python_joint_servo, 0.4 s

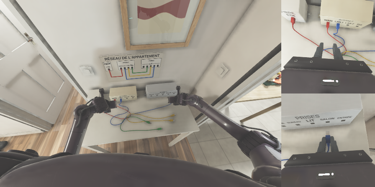R joints 36 43 -58 80 -30 -32 75, 617 -218 56, 57 12 -81, 21 -98 0, 14. L joints -11 14 6 122 -52 -77 68, 455 247 150, 48 8 -87, 22 -97 4, 30. Torso joints 855. Base. Head 5 52. Camera 130 6 739, 61 5 -79, 9 -100 0
right.servo_j([0.636, 0.745, -1.012, 1.396, -0.523, -0.554, 1.308])
right.gripper.move(0.014)
left.servo_j([-0.200, 0.248, 0.097, 2.135, -0.903, -1.348, 1.195])
left.gripper.move(0.030)
torso.move(0.855)
base.move(0.000, 0.000, 0.000)
head.move(0.087, 0.907)

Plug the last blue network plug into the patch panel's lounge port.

right.servo_j([0.647, 0.708, -1.025, 1.336, -0.500, -0.540, 1.282])
right.gripper.move(0.000)
left.servo_j([-0.226, 0.343, 0.063, 2.141, -0.830, -1.335, 1.215])
head.move(0.085, 0.907)
